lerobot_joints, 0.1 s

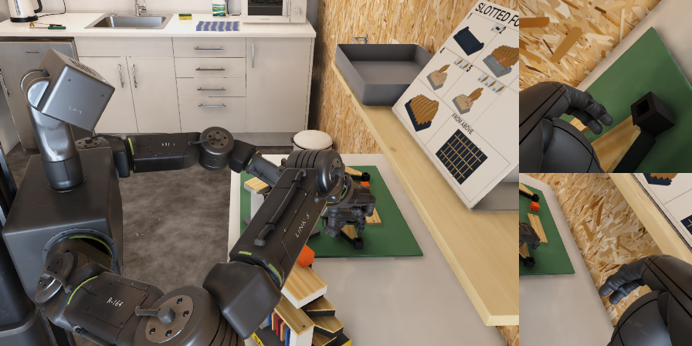R joints 129 55 -105 102 97 -60 25, 552 -198 1081, 13 6 -99, 90 42 14, 60, tips 12 3 105, 20 75 105, 6 76 105, -9 34 55, -18 33 50. L joints 89 9 -117 52 50 -45 74, 742 89 780, 23 14 -96, -97 -2 -24, 57, tips 13 -3 105, 20 -72 105, 5 -72 105, -9 -33 56, -18 -32 50. Torso joints 592. Base. Camera 224 -734 1561, 24 81 -53, 96 -27 1
{"right_j1.pos": 128.7, "right_j2.pos": 54.9, "right_j3.pos": -105.2, "right_j4.pos": 101.8, "right_j5.pos": 97.0, "right_j6.pos": -60.3, "right_j7.pos": 24.5, "right_grip.pos": 74, "right_thumb_x.pos": 12.4, "right_thumb_y.pos": 2.9, "right_thumb_z.pos": 104.6, "right_index_x.pos": 20.0, "right_index_y.pos": 75.4, "right_index_z.pos": 105.3, "right_middle_x.pos": 5.6, "right_middle_y.pos": 75.8, "right_middle_z.pos": 105.3, "right_ring_x.pos": -8.7, "right_ring_y.pos": 34.1, "right_ring_z.pos": 55.1, "right_little_x.pos": -18.2, "right_little_y.pos": 32.5, "right_little_z.pos": 49.8, "left_j1.pos": 88.8, "left_j2.pos": 8.9, "left_j3.pos": -117.3, "left_j4.pos": 52.1, "left_j5.pos": 49.8, "left_j6.pos": -44.7, "left_j7.pos": 73.8, "left_grip.pos": 70, "left_thumb_x.pos": 12.7, "left_thumb_y.pos": -2.8, "left_thumb_z.pos": 104.8, "left_index_x.pos": 19.7, "left_index_y.pos": -71.7, "left_index_z.pos": 105.3, "left_middle_x.pos": 4.9, "left_middle_y.pos": -72.4, "left_middle_z.pos": 105.5, "left_ring_x.pos": -8.6, "left_ring_y.pos": -33.4, "left_ring_z.pos": 55.5, "left_little_x.pos": -18.0, "left_little_y.pos": -32.5, "left_little_z.pos": 49.7, "t1.pos": 592.0, "forward.pos": 0.0, "left.pos": 0.0, "turn_left.pos": 0.0}

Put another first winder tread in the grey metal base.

{"right_j1.pos": 128.5, "right_j2.pos": 54.7, "right_j3.pos": -105.3, "right_j4.pos": 101.6, "right_j5.pos": 97.0, "right_j6.pos": -60.1, "right_j7.pos": 24.4, "right_grip.pos": 74, "right_thumb_x.pos": 12.4, "right_thumb_y.pos": 3.8, "right_thumb_z.pos": 104.6, "right_index_x.pos": 20.0, "right_index_y.pos": 75.6, "right_index_z.pos": 105.3, "right_middle_x.pos": 5.7, "right_middle_y.pos": 75.9, "right_middle_z.pos": 105.3, "right_ring_x.pos": -8.8, "right_ring_y.pos": 33.9, "right_ring_z.pos": 55.3, "right_little_x.pos": -17.9, "right_little_y.pos": 32.6, "right_little_z.pos": 49.8, "left_j1.pos": 87.6, "left_j2.pos": 8.8, "left_j3.pos": -115.8, "left_j4.pos": 51.1, "left_j5.pos": 48.6, "left_j6.pos": -44.7, "left_j7.pos": 73.2, "left_grip.pos": 62, "left_thumb_x.pos": 12.8, "left_thumb_y.pos": -5.1, "left_thumb_z.pos": 104.8, "left_index_x.pos": 19.7, "left_index_y.pos": -66.7, "left_index_z.pos": 105.3, "left_middle_x.pos": 4.9, "left_middle_y.pos": -67.4, "left_middle_z.pos": 105.5, "left_ring_x.pos": -8.7, "left_ring_y.pos": -33.4, "left_ring_z.pos": 55.5, "left_little_x.pos": -17.4, "left_little_y.pos": -32.7, "left_little_z.pos": 49.0, "t1.pos": 593.1, "forward.pos": -0.1, "left.pos": 0.1, "turn_left.pos": 0.0}
